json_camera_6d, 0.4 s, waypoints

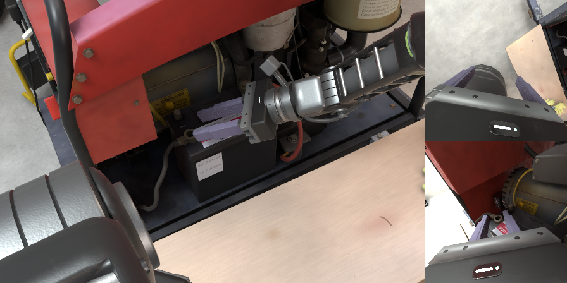R -18 -32 910, -87 21 46, 15 -77 62, 39. L -43 216 385, 7 64 77, 31 -74 59, 110. Camera 903, -7 -64 -77
{"right": {"position": [-0.018, -0.032, 0.910], "rotation": [-0.480, -0.604, -0.636, 0.146, -0.770, 0.621], "gripper": 0.039}, "left": {"position": [-0.043, 0.216, 0.385], "rotation": [-0.947, -0.196, 0.255, 0.313, -0.744, 0.590], "gripper": 0.110}}

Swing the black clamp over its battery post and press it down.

{"right": {"position": [-0.034, -0.023, 0.928], "rotation": [-0.481, -0.602, -0.637, 0.137, -0.770, 0.624], "gripper": 0.039}, "left": {"position": [-0.043, 0.216, 0.385], "rotation": [-0.947, -0.196, 0.255, 0.313, -0.743, 0.591], "gripper": 0.110}}
